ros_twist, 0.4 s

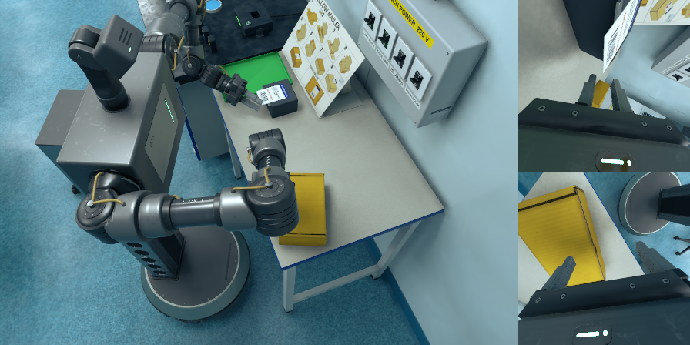R 417 -26 1016, 1 0 -100, -100 -4 -1, 110. L 332 396 966, 87 -35 -34, 37 0 93, 28. Base. Camera 484 -594 2121, -9 51 -86, 99 9 -5

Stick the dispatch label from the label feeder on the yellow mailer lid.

right_twist: {linear: {x: 0.001, y: 0.000, z: 0.000}, angular: {x: 0.00, y: 0.00, z: 0.00}}
right_gripper: {position: 0.110}
left_twist: {linear: {x: -0.081, y: 0.141, z: -0.010}, angular: {x: 0.08, y: -0.59, z: 0.27}}
left_gripper: {position: 0.028}
cmd_vel: {linear: {x: 0.000, y: 0.000}, angular: {z: 0.000}}
